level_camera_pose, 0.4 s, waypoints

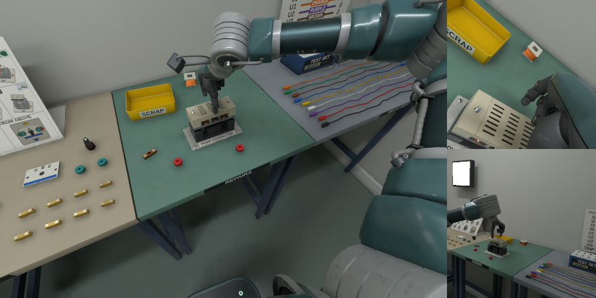R -41 348 454, 0 100 0, -38 0 92, 46, tips 15 5 124, 15 89 125, 6 43 74, -10 40 66, -21 39 60. Base. Camera 483, 0 78 62, 100 0 0
R490587364500600500462500592046t500500500i500500500m500500500r500500500l500500500 B500500500

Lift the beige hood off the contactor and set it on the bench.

R490595364500600501456499590046t500501500i500499500r500500499
